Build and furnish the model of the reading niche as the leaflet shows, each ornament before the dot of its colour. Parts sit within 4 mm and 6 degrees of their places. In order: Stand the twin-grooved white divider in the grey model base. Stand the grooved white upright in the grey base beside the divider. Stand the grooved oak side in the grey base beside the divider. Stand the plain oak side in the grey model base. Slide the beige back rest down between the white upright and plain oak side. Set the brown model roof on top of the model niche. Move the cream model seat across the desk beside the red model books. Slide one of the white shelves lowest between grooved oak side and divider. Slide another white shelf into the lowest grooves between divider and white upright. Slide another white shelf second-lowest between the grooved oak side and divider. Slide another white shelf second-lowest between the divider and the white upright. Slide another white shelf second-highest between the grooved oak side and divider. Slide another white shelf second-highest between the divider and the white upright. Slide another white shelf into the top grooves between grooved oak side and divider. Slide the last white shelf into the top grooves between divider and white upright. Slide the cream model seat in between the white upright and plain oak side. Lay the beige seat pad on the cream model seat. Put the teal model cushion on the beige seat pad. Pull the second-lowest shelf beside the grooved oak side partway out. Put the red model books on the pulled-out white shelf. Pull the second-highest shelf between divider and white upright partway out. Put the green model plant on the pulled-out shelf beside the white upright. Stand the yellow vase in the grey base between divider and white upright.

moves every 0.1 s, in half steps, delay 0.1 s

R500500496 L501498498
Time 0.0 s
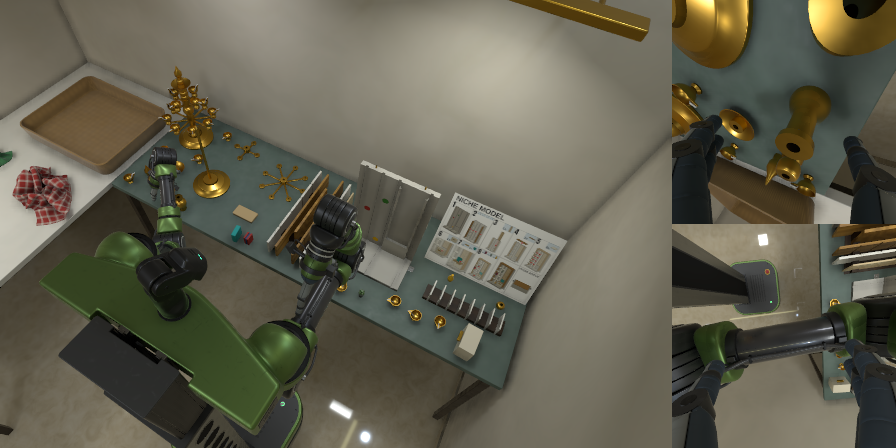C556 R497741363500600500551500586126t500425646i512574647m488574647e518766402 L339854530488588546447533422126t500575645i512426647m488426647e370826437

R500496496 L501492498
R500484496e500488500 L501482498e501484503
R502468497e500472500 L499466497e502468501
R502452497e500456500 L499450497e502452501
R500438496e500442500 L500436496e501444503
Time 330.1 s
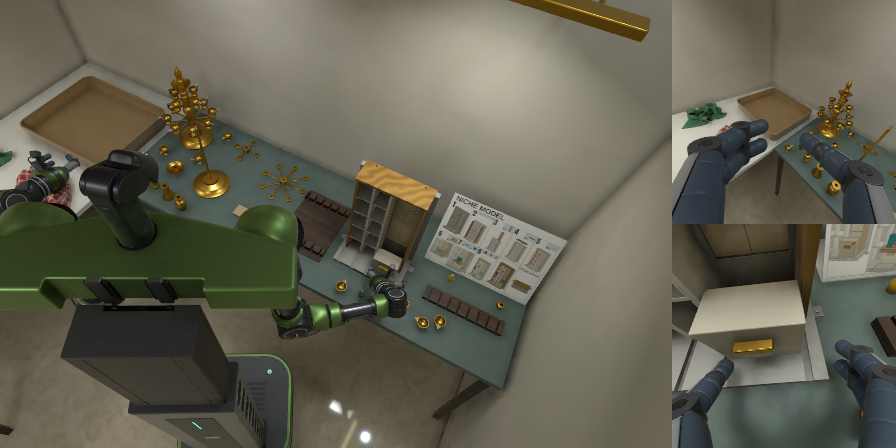C556 R567856428535567565588500452110t500436645i512563647m488563647e482800364 L305745463473534590596500528033t500526645i512475647m488475646e341797377

R542514486538502477500
R533510497527500484500
R526504514
R524500527
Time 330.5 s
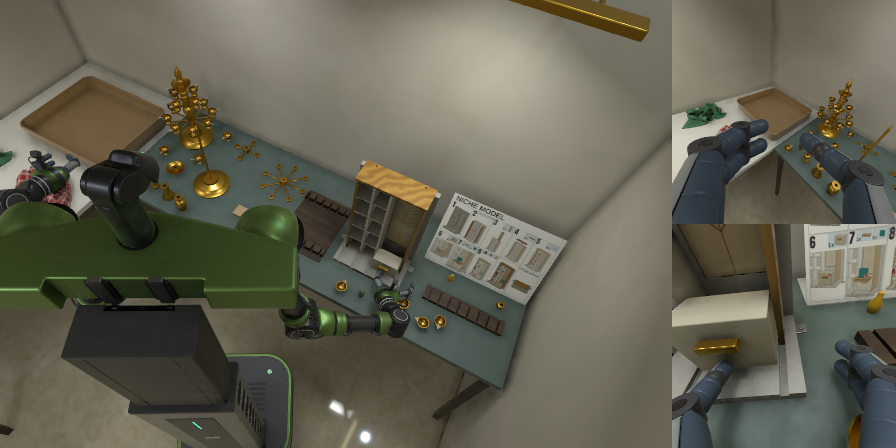C556 R575859427543544579588500453109t500436645i512563647m488563647e490799364 L305745463473534590596500528033t500526645i512475647m488475646e341797377

R523498535
R522498537
R517500534
R515500528
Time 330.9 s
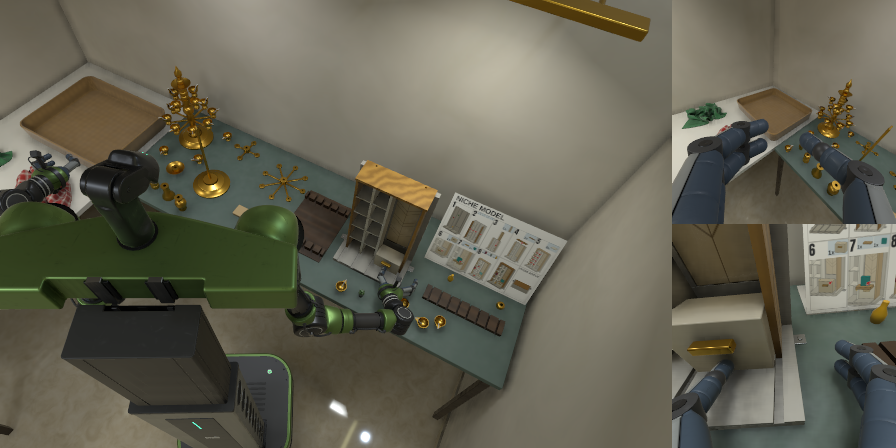C556 R579859432543542580588500453110t500436645i512563647m488563647e494798366 L305745463473534590596500528033t500526645i512475647m488475646e341797377

R512498522
R509498515t500500501
hold
R502498504501502498500
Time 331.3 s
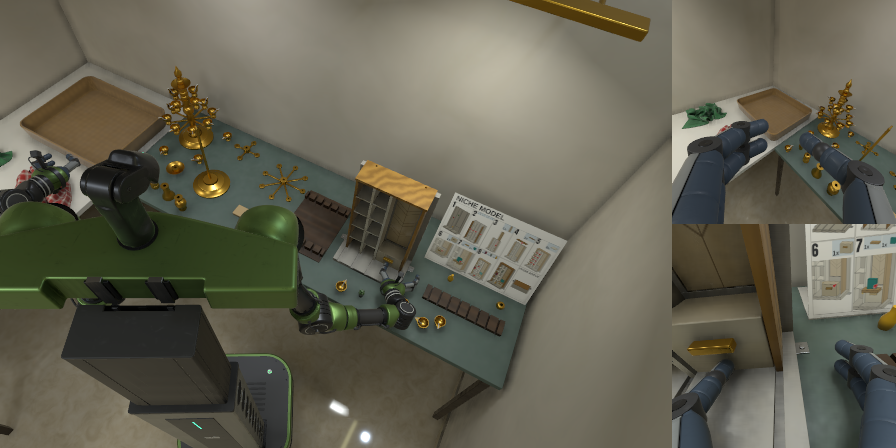C556 R580859436542543580588500453110t500436645i512563647m488563647e497797367 L305745463473534590596500528033t500526645i512475647m488475646e341797377

R499498494
R491498485
R485500472
R478500463
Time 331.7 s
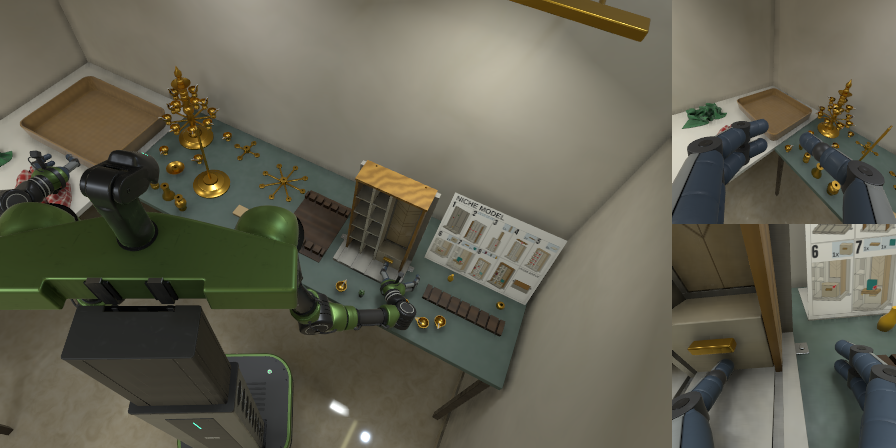C556 R580859435543542580588500453110t500436646i512563647m488563647e496797367 L305745463473534590596500528033t500526645i512475647m488475646e341797377

R482498465
R487498475
hold
R497500493
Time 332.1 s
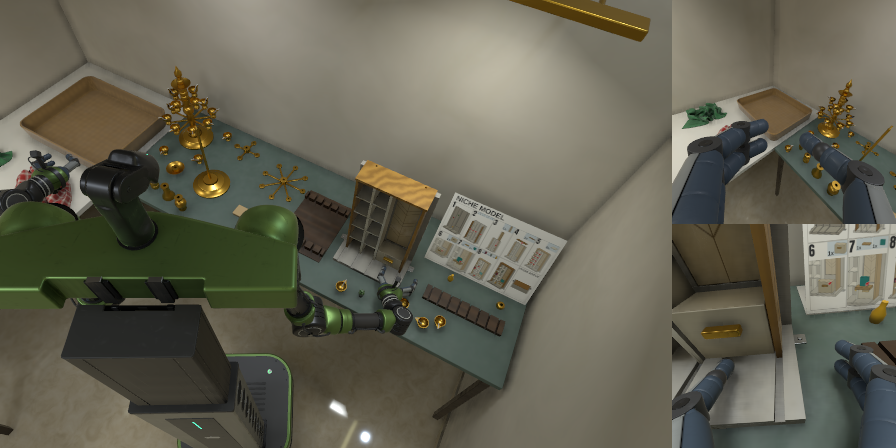C556 R577859430544542580588500452110t500436646i512563647m488563647e492798365 L305745463473534590596500528033t500526645i512475647m488475646e341797377

hold
hold
hold
hold
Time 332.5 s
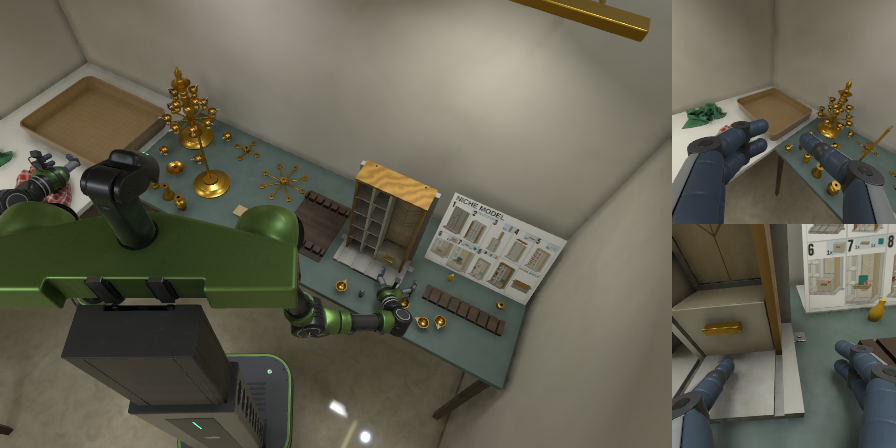C556 R577859430544542580588500452110t500436646i512563647m488563647e491799365 L305745464473534590596500528033t500526645i512475647m488475646e341797377

R480490502503492492500t500507499i500492500m500492500
R455480507506482483500t500511500i500488500m500488500
R422464515511468471500t500511500i500488500m500488500
R397452521513458461500t500511500i500488500m500488500
R383446526515452453500t500511500i500488500m500488500
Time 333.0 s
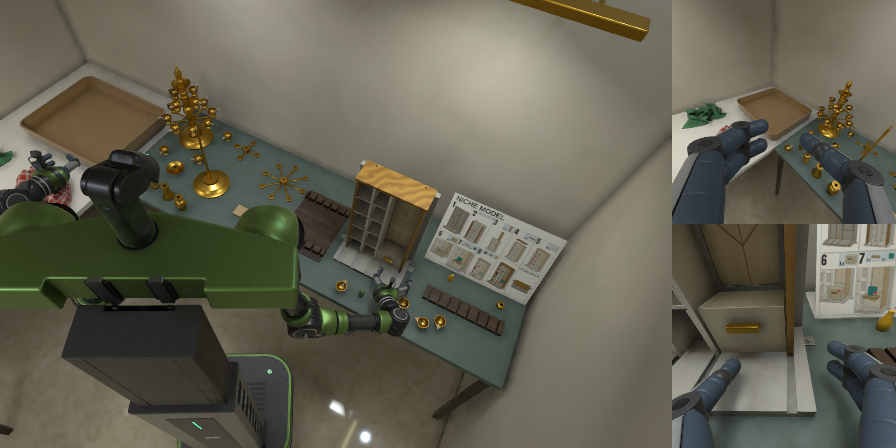C556 R569855431538535586592492462088t500446646i512552647m488552647e485800364 L305745463473534590596501528033t500526645i512475647m488475646e341797377

R374444527516448451500t500510500i500495500m500495500
R374444532517446450500t500504500i500495500m500495500
R374446535517444450500t500500499i500499500m500499500
R378452540516444448500t500504500i500495500m500495500
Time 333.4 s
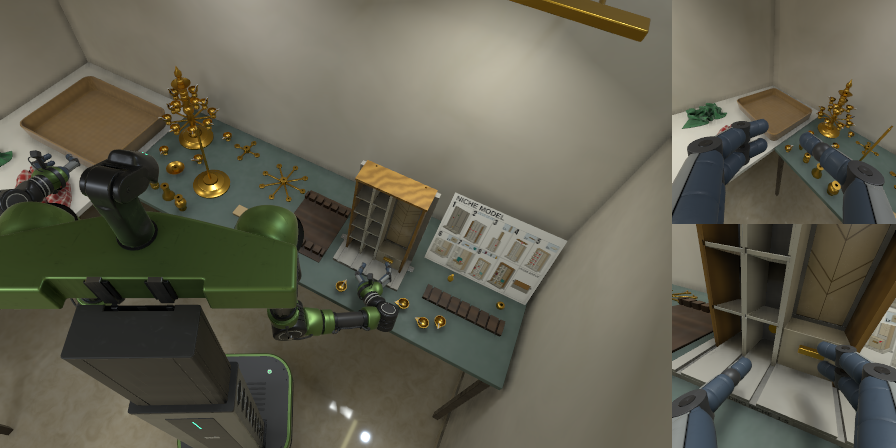C556 R551847436522521595594471484071t500456646i512544647m488544647e477801363 L305745463473534590596500528033t500526645i512475647m488475646e341797377

R384458543514442447500t500502500i500498500m500498500
R389464549514442447500t500506500i500496500m500496500
R396470553514442447500t500501500i500501500m500499500
R400478558512442446500t500499500i500501500m500501500
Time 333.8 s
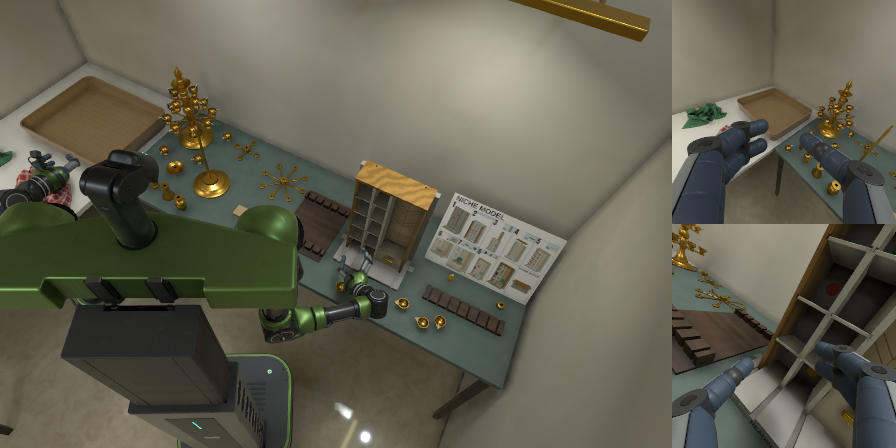C556 R528839444491509599580441513064t500459646i512540647m488540647e470801361 L305745463473534590596500528033t500526645i512475647m488475646e341797377

R405484561512444446500t500498500i500501500m500501500
R409490563512444446500
R409494566512444446500
R411498567513444445500
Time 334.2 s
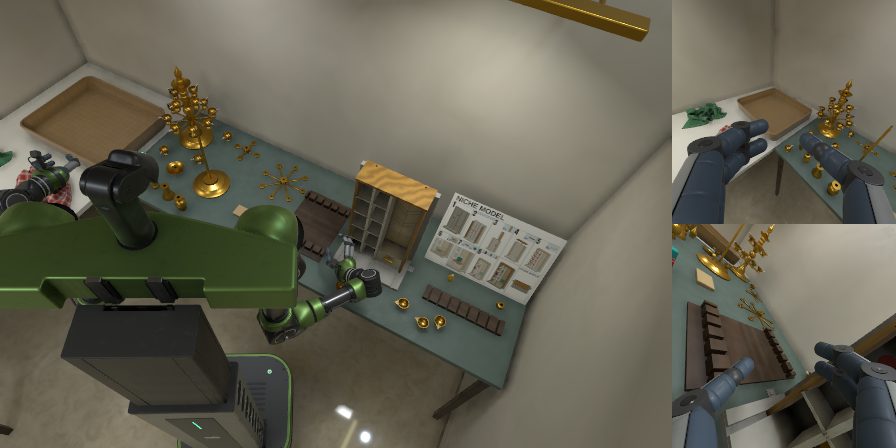C556 R512836454462510592551419529066t500458646i512541647m488541647e472801362 L305745463473534590596500528033t500526645i512475647m488475646e341797377

R410500569513444445500
R410502569515444446500
R410504569515444446500
R408506565515444446500
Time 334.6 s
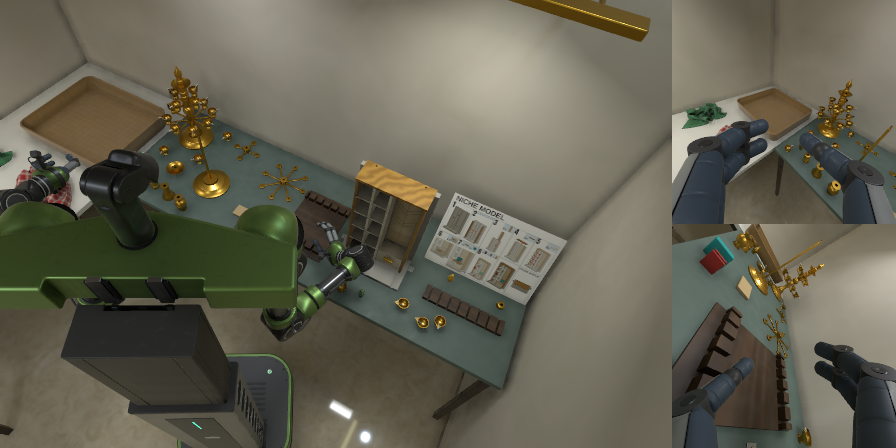C556 R496837466439518577513406532066t500458646i512541647m488541647e475801366 L305745463473534590596500528033t500526645i512475647m488475646e341797377

R408506565517446447500
R408508560517446447500
R407506558517446447500
R408508553517446447500
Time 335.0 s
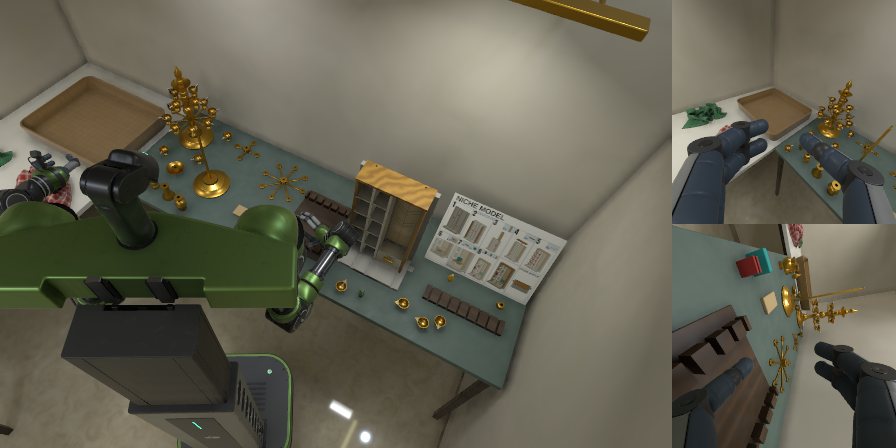C556 R481839476425533558475406521066t500458646i512541647m488541647e477800372 L305745463473534590596500528033t500526645i512475647m488475646e341797377

R409508551517444447500
R411510548515444446500
R413510545516446444500
R417510542516446444500
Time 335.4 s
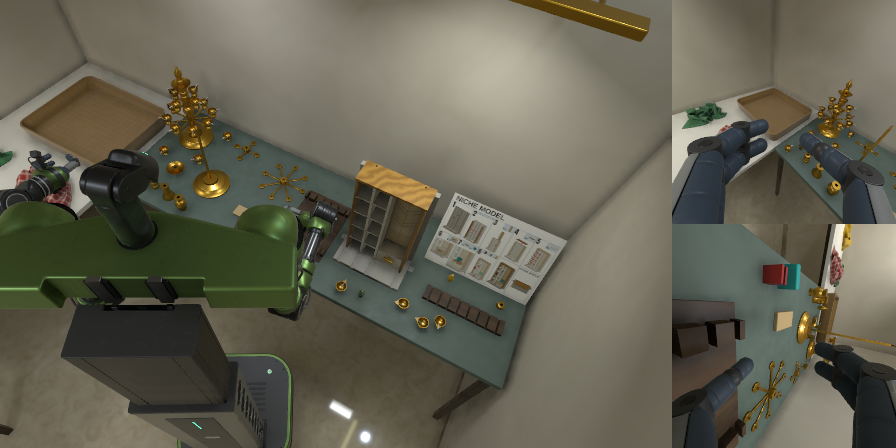C556 R466841484423552537444417500066t500458646i512541647m488541647e476799381 L305745463473534590596500528033t500526645i512475647m488475646e341797377

R421510540516448444500
R423508539513448445500
R426508539512448444500
R427508537512446444500
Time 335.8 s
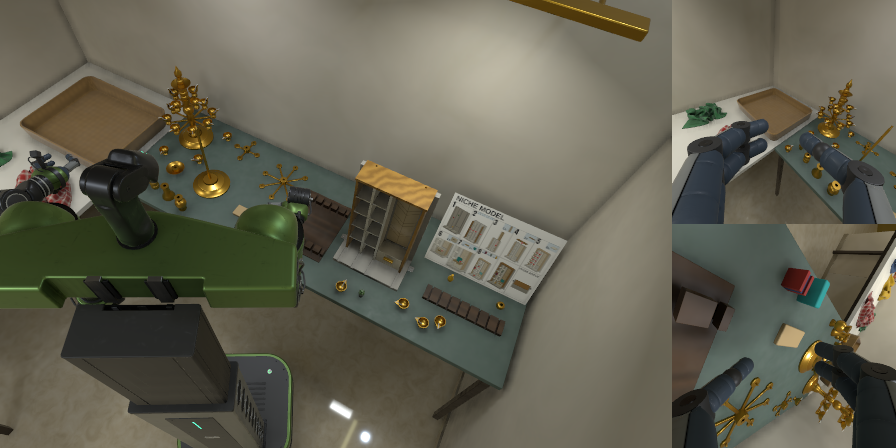C556 R453843491435573520425440473066t500458646i512541647m488541647e472797389 L305745463473534590596500528033t500526645i512475647m488475646e341797377

R428508535512446444500
R429506534512446444500
R429504534509446444500
R429502531509446444500
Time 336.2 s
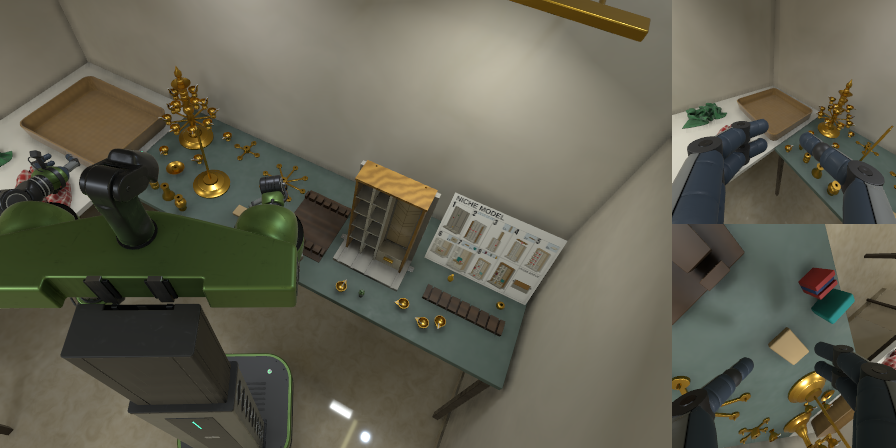C556 R442845496454588510422464449066t500458646i512541647m488541647e467794396 L305745463473535590596500528033t500526645i512475647m488475646e341797377

R427500530508446446500
R428500528508446446500
R430500525506448449500
R442506518505456458500
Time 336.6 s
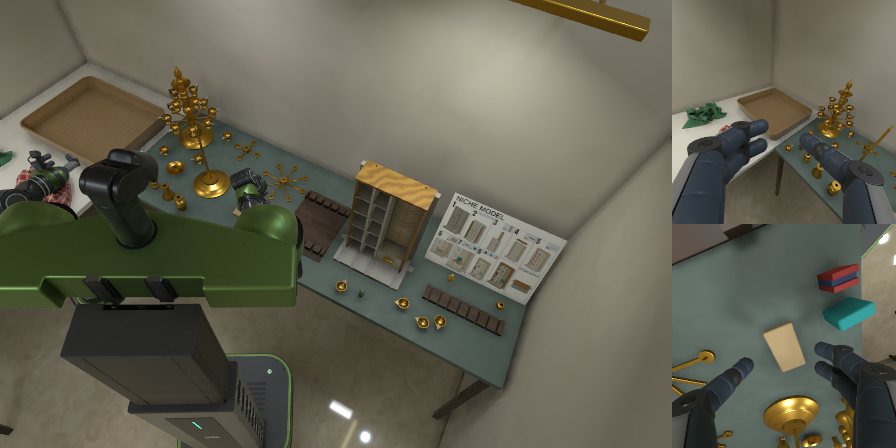C556 R430846502485599503437493423066t500458646i512541647m488541647e455788405 L305745463473534590596500528033t500526645i512475647m488475646e341797377

R455514512505468470500
R474516507504480482500
R489512503
R498508499
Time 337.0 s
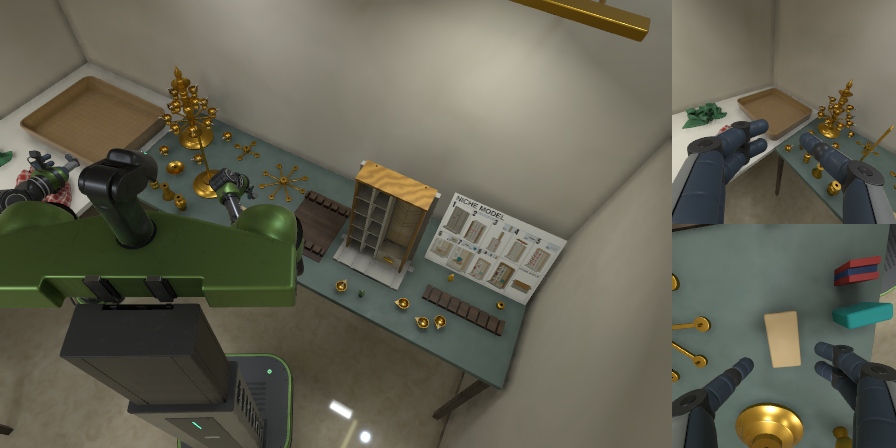C556 R423848504502600504452505412066t500458646i512541647m488541647e450786408 L305745463473534590596500528033t500526645i512475647m488475646e341797377

R501504498500500500500
hold
hold
hold
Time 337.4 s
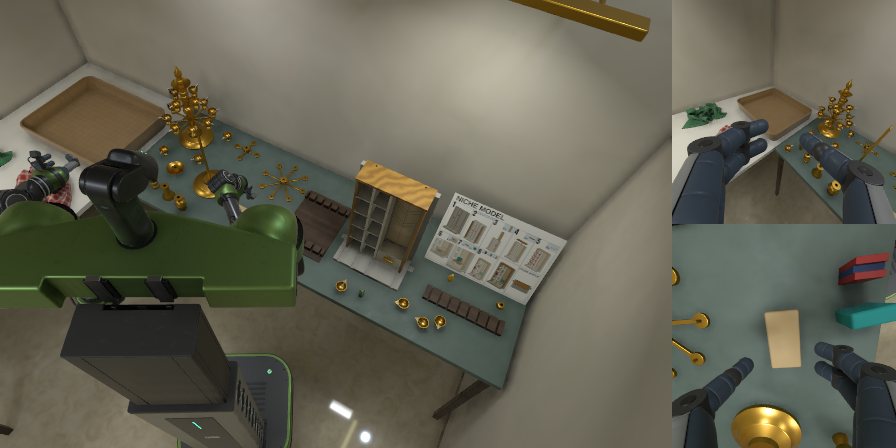C556 R422849504503600505453505412066t500458646i512541647m488541647e450785408 L305745463473534590596500528033t500526645i512475647m488475646e341797377

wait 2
R506498499
hold
R506498499
hold
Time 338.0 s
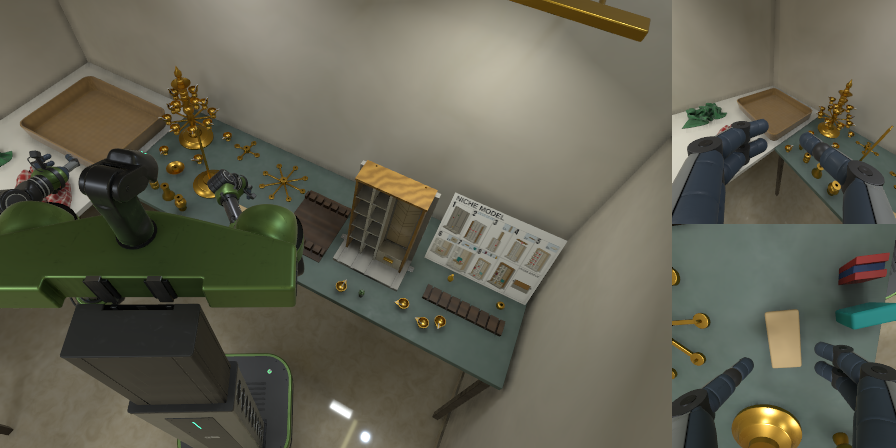C556 R423849504503600505452505412066t500458646i512541647m488541647e450786408 L305745463473534590596500528033t500526645i512475647m488475646e341797377

hold
R504518498
R505536496
R507556497
R506564499
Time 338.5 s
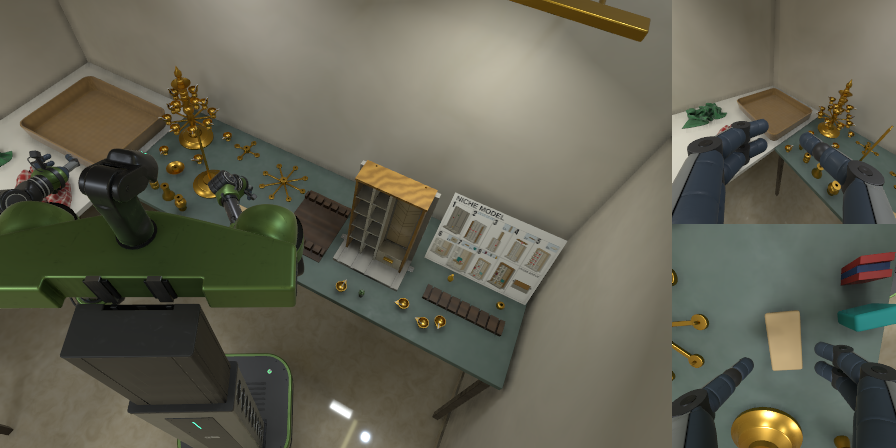C556 R423853504503600504452505412066t500458646i512541647m488541647e450785409 L305745463473534590596500528033t500526645i512475647m488475646e341797377

R506560499
R503550499
R503534499
R501520498
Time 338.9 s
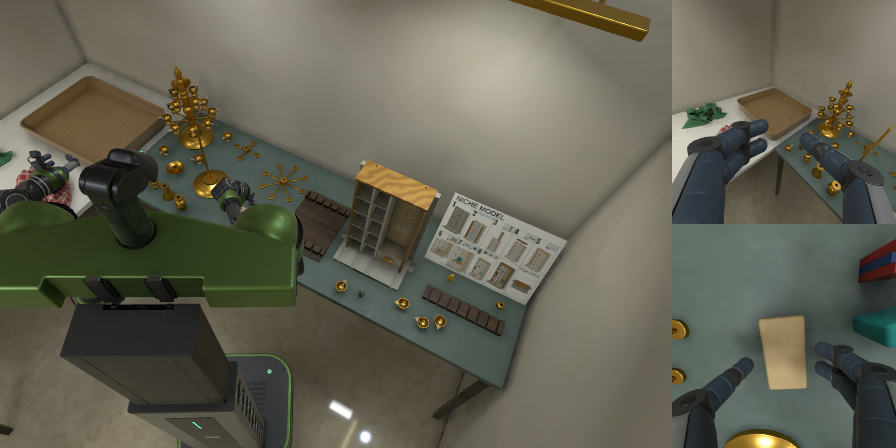C556 R424862504503600504452505412066t500458646i512541647m488541647e449784411 L305745463473535590596500528033t500526645i512475647m488475646e341797377

R501510498
hold
hold
hold
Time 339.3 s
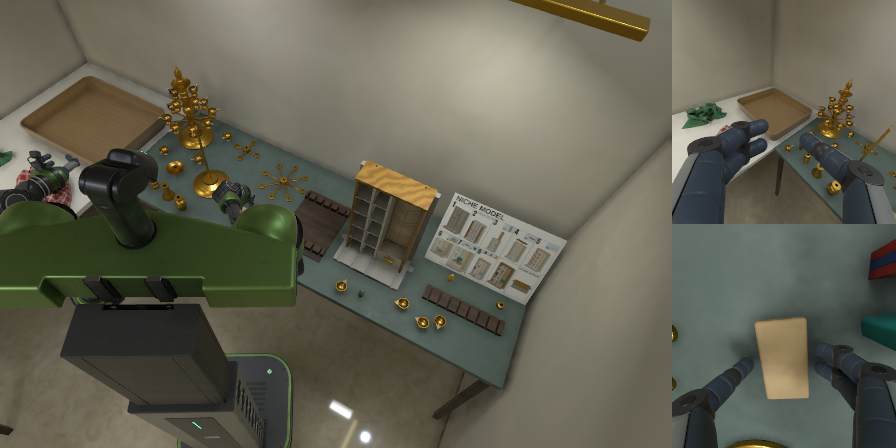C556 R424865504503600504452505412066t500458646i512541647m488541647e449783412 L305745463473534590596500528033t500526645i512475647m488475646e341797377

Rt500504500i500496500m500496500
Rt500505500i500495500m500495500
Rt500505500i500495500
Rt500505500i500495500m500495500
Rt500505500i500495500m500495500
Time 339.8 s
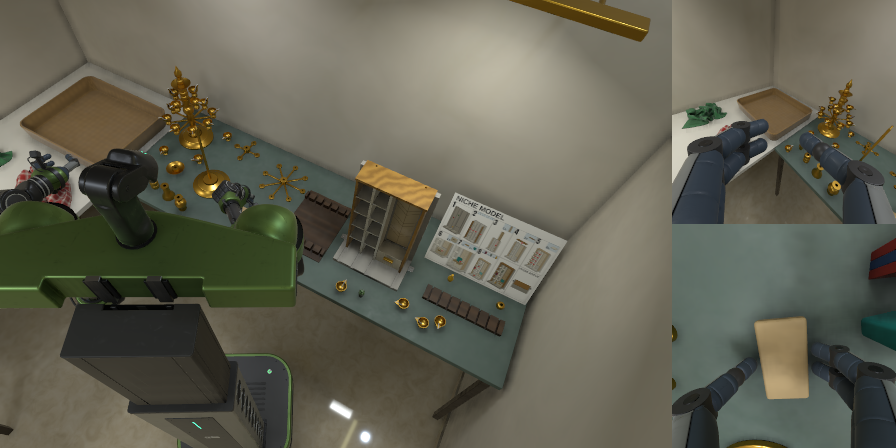C556 R424865504503600504452505412057t500462646i512537647m488537647e449783412 L305745463473534590596500528033t500526645i512475647m488475646e341797377

Rt500505500i500495500m500495500
Rt500505500i500495500m500495500
Rt500501500i500499500m500495500
Rt500503500i500498500m500498500
Rt500508498i500494499m500495499
Rt500514497i500490498m500491498
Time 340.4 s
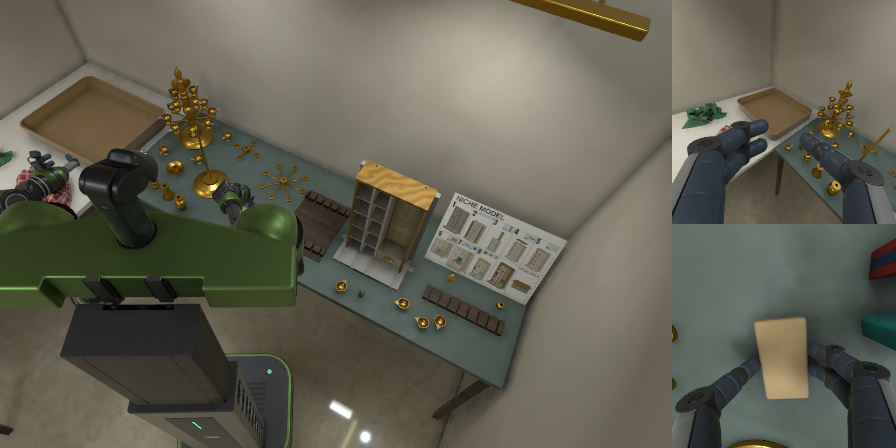C556 R424865504503600504452505412049t500466646i512533647m488532647e449783412 L305745463473534590596500528033t500526645i512475647m488475646e341797377

Rt500514496i500490498m500490498
R503496499t500514497i500489498m500489498
R504482498i500488498
R504464498
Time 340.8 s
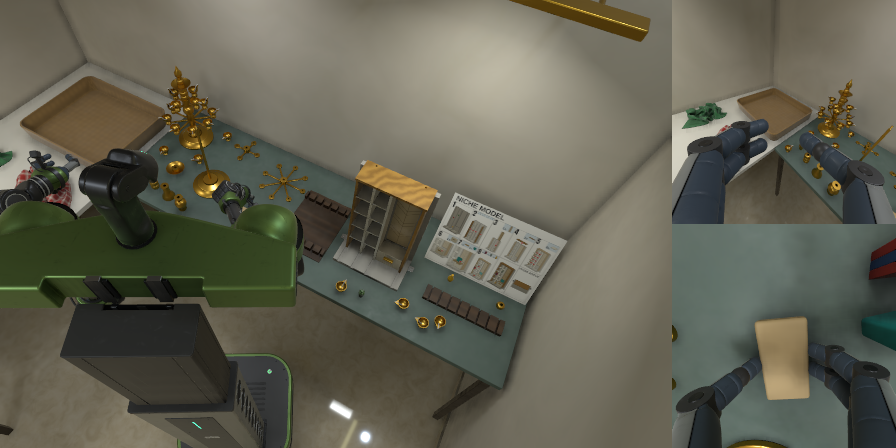C556 R424864505503600504452505412047t500468645i512532647m488532647e449783411 L305745463473534590596500528033t500526645i512475647m488475646e341797377

R508446495501506503500
R516440493500516507500
R531450489499534516500
R543462484499550525500
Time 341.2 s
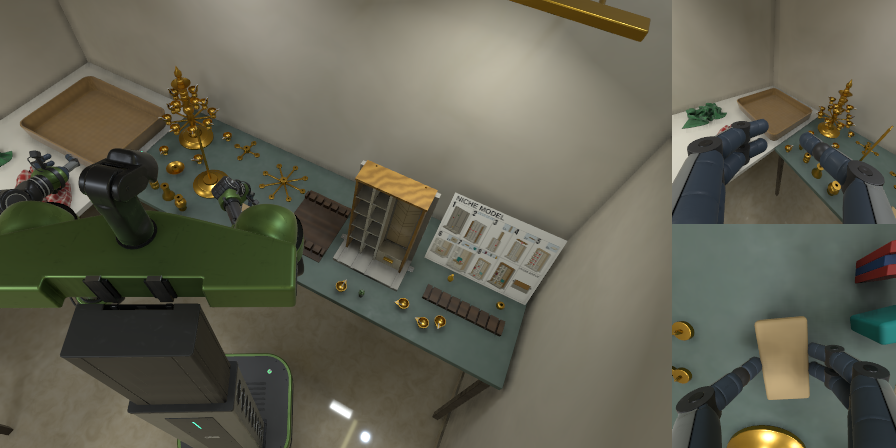C556 R425858504501600505450505414047t500468645i512532647m488532647e450785409 L305745463473534590596500528033t500526645i512475647m488475646e341797377

R552478481498562529500
R555484480497566531500
R556490478497568531500
R553492479499570532500
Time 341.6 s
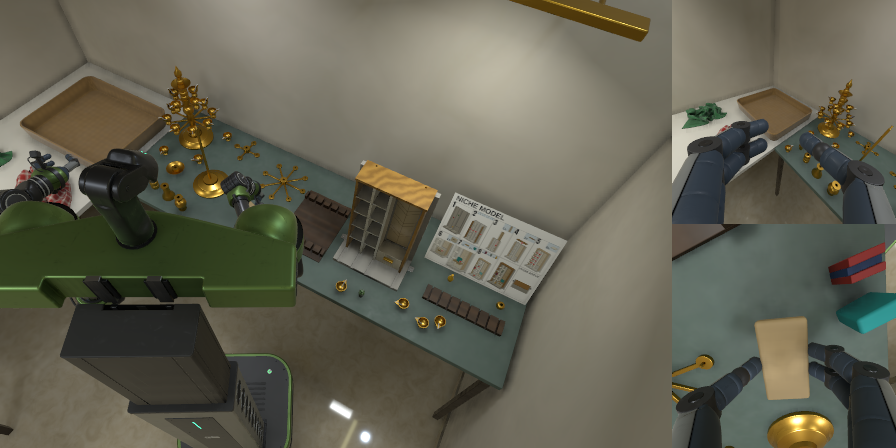C556 R432853502488599506426495433047t500468645i512532647m488532647e455788406 L305745463473534590596500528033t500526645i512475647m488475646e341797377

R553494479500570531500
R553494479500570531500
R553492479500570531500
R552492478500570531500
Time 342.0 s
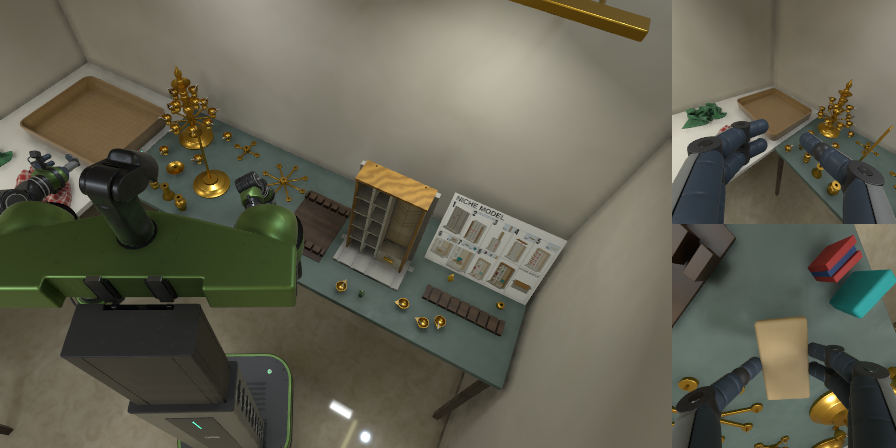C556 R441852499472595514407477472047t500468645i512532647m488532647e462792401 L305745463473534590596500528033t500526645i512475647m488475646e341797377

R552492478500570531500
R550492480501570529500
R550492477499570528500
R550490477499570528500
